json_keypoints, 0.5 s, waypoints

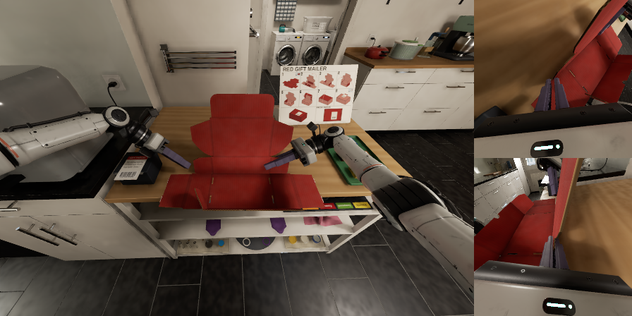R 575 -121 902, -12 88 -45, 97 0 -26, 2. L 567 198 915, 8 -57 -82, -54 -72 45, 9. Base. Head 0 45. Camera 151 0 1363, 71 0 -70, 0 -100 0
{"right": {"points": [589.4, -227.2, 955.7, 564.5, -120.9, 904.5, 586.2, -121.0, 898.7]}, "left": {"points": [557.3, 266.6, 1013.3, 559.3, 187.7, 921.7, 574.9, 208.5, 908.7]}, "base": [0.0, 0.0, 0.000], "head": [-0.001, 0.781]}

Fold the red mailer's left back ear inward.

{"right": {"points": [589.8, -227.1, 955.0, 566.1, -120.9, 903.4, 585.6, -121.0, 898.2]}, "left": {"points": [603.6, 256.1, 1002.8, 606.9, 174.2, 914.6, 618.3, 187.5, 904.9]}, "head": [-0.004, 0.780]}
